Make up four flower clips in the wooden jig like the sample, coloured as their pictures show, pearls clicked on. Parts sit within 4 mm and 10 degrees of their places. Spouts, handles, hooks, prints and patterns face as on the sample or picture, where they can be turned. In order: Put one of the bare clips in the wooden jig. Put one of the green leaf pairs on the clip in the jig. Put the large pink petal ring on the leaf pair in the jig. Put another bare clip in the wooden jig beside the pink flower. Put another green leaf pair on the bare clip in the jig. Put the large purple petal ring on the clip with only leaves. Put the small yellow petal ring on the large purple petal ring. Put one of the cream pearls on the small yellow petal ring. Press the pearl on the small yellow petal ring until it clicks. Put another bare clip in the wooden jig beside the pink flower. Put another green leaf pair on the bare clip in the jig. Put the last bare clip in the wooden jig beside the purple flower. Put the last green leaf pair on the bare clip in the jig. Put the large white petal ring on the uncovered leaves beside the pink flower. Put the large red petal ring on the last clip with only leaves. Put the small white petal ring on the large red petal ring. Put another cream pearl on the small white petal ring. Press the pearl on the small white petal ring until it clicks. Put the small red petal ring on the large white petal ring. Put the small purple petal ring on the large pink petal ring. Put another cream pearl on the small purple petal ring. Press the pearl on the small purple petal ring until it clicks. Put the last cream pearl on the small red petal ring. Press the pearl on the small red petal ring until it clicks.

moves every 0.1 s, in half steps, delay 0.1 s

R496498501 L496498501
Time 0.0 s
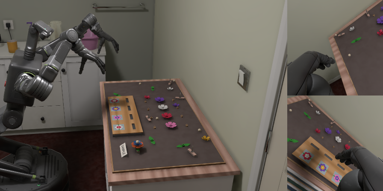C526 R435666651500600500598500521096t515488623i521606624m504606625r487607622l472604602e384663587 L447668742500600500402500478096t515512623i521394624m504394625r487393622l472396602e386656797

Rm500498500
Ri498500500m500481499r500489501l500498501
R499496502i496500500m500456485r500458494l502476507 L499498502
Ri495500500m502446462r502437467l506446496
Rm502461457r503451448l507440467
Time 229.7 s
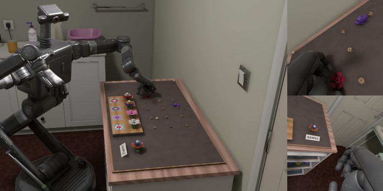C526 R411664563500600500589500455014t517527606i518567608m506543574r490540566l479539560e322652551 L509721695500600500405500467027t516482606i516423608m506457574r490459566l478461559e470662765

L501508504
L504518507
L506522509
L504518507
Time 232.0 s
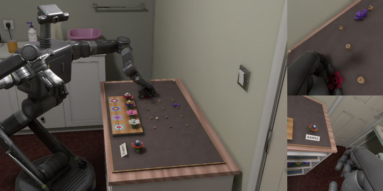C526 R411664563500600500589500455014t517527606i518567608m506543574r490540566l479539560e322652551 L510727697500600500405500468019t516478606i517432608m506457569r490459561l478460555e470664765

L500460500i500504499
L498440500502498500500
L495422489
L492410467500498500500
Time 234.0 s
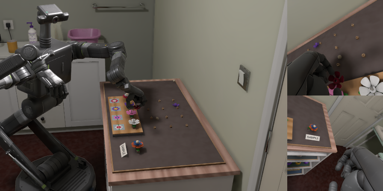C526 R411664563500600500589500455014t517527606i518567608m506543574r490540566l479539560e322651551 L494704615499600500409499458018t517477606i517432608m506457569r490459561l478460555e462652681

L489518447
L494522468
L497518486
L499508496
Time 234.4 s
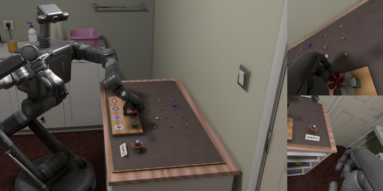C526 R411664563500600500589500455014t517527606i518567608m506543574r490540566l479539560e322651551 L493708605500600499410500457018t517477606i517432608m506457569r490459561l478460555e455656672

hold
hold
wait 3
L499498504500498500500
hold
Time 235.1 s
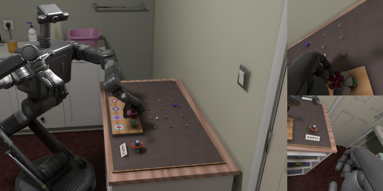C526 R411664563500600500589500455014t517527606i518567608m506543574r490540566l479539560e322651551 L493709604500600499410500457018t517477606i517432608m506457569r490459561l478460555e455656672

hold
L499496502
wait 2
L499500504500502500500
L499504504502506500500
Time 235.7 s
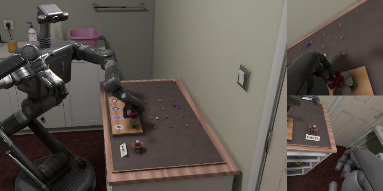C526 R411664563500600500589500455014t517527606i518567608m506543574r490540566l479539560e322651551 L492709604500600499410500456018t517477606i517432608m506457569r490459561l478460555e455656672

L499508504502506500500
L499508502
L499508502
L499508502
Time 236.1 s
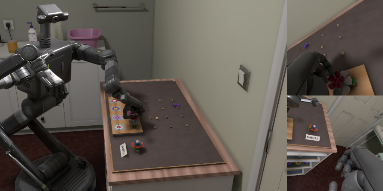C526 R411664563500600500589500455014t517527606i518567608m506543574r490540566l479539560e322651551 L492711604500600500409500459018t517477606i517432608m506457569r490459561l478460555e456657672

L499510502e500516498
L499510502e500520498
L501510504e500518500
L501508504
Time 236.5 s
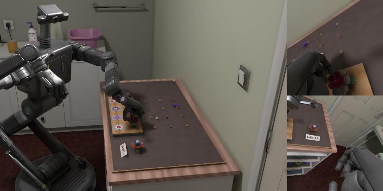C526 R411664563500600500589500455014t517527606i518567608m506543574r490540566l479539560e322651551 L493713604500600500409500459018t517477606i517432608m506457569r490459561l478460555e456660673

hold
L497502503
hold
hold
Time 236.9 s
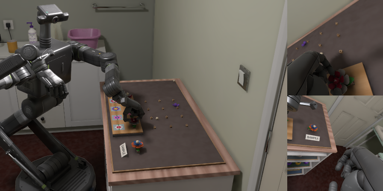C526 R411664563500600500589500455014t517527606i518567608m506543574r490540566l479539560e322651551 L492714604500600500409500459018t517477606i517432608m506457569r490459561l478460555e456661673

hold
Li500502499
L500496502t500500501i500501500
Lt500501500i500499500
Lt500502500i500498500
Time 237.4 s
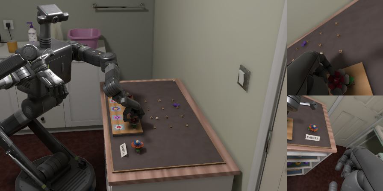C526 R411664563500600500589500455014t517527606i518567608m506543574r490540566l479539560e322651551 L493714604500600500409500459018t517477607i517432608m506457569r490459561l478460555e456661672

Lt500503500i500497500
Lt499505500i499493500m500500501r500500501l500500501
Li499494499m500500503r500500502l500500502
Lt500501500m500500504r500501503
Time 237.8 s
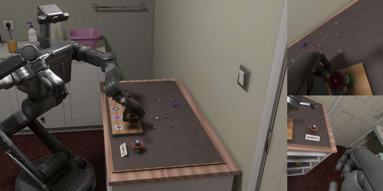C526 R411664563500600500589500455014t517527606i518567608m506543574r490540566l479539560e322651551 L493714604500600500409500459026t516482606i516425608m506457570r490459562l478460556e456661672

L499490504m500500504r500501503l500500502
L502476508r500500502
L513460518500504500500r500500502
L527450535500510500500l500501501
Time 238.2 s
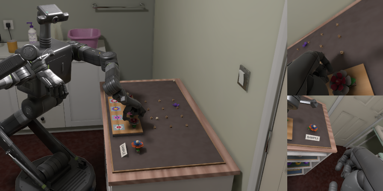C526 R411664563500600501589500455014t517527606i518567608m506543574r490540566l479539560e322651551 L493711605500600500409500460027t516482606i516424607m506457574r490460565l478460558e457658674

L545452557498516500500
L562464576498520500500l501501501
L573478589500524500500
L578490592500526500500
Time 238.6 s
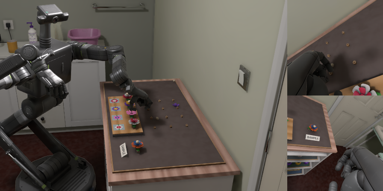C526 R411664563500600500589500455014t517527606i518567608m506543574r490540566l479539560e322651551 L505703619500600500404500472027t516482606i516424607m506457574r490460566l479461559e468653691

L576496593500526500500
L576498593500524500500
L576498593500524500500
L579498594500526500500
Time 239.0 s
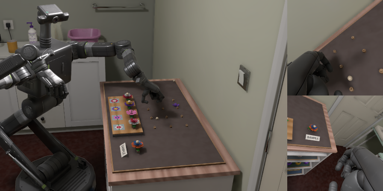C526 R411664563500600501589500455014t517527606i518567608m506543574r490540566l479539560e322651551 L520703637500600500401500489027t516482606i516424607m506457574r490460566l479461559e476653712

L576498593500526500500
L578498592500524500500
L578502592500524500500
L576508593500524500500
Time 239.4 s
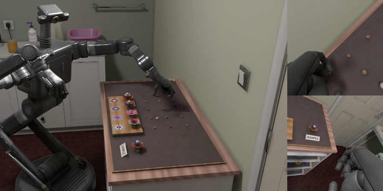C526 R411664563500600500589500455014t517527606i518567608m506543574r490540566l479539560e322651551 L536703654500600500400500506027t516482606i516424607m506457574r490460566l479461559e478654729

L571522588500526500500
L564542577498524500500
L549558558500522500500
L529566536500518498500
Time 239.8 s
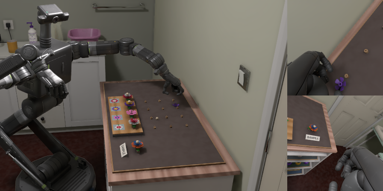C526 R411664563500600500589500455014t517527606i518567608m506543574r490540566l479539560e322652551 L549711670499600500403499523027t516482606i516424607m506457574r490460566l479461559e477660739

L510558516500514498500
L502546508
L499528502500504500500
hold
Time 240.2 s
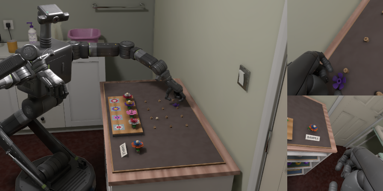C526 R411664563500600500589500455014t517527606i518567608m506543574r490540566l479539560e322652551 L550721672500600500404500529027t516482606i516424607m506457574r490460566l479461559e477664741

L498502500
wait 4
L498498500
hold
hold
hold
L503506503
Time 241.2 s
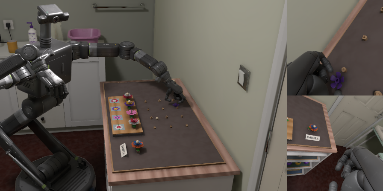C526 R411664563500600500589500455014t517527606i518567608m506543574r490540566l479539560e322651551 L550722672500600500404500530027t516482606i516424607m506457574r490460566l479461559e477665740

L507516504500498498500
L509520504
L507518502
L504512501
